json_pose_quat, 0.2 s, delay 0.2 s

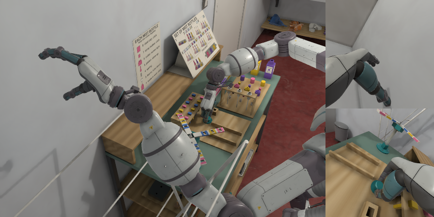R 684 -61 36, -1 0 -100, 0 100 0, 16, tips 20 32 153, 23 82 155, 9 54 85. L 866 667 702, 91 37 -18, -20 0 -98, 119, tips 21 14 152, 30 -130 154, 6 -130 154. Camera 232 1080 1158, 42 -63 -65, -85 -53 -4
{"right": {"position": [0.684, -0.061, 0.036], "rotation": [0.006, 0.001, -1.000, 0.001], "gripper": 0.016, "thumb": [0.020, 0.032, 0.153], "index": [0.023, 0.082, 0.155], "middle": [0.009, 0.054, 0.085]}, "left": {"position": [0.866, 0.667, 0.702], "rotation": [0.544, -0.623, 0.451, -0.336], "gripper": 0.119, "thumb": [0.021, 0.014, 0.152], "index": [0.030, -0.130, 0.154], "middle": [0.006, -0.130, 0.154]}}

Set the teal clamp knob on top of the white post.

{"right": {"position": [0.684, -0.060, 0.047], "gripper": 0.001, "thumb": [0.022, 0.048, 0.149], "index": [0.025, 0.066, 0.151], "middle": [0.009, 0.054, 0.080]}}
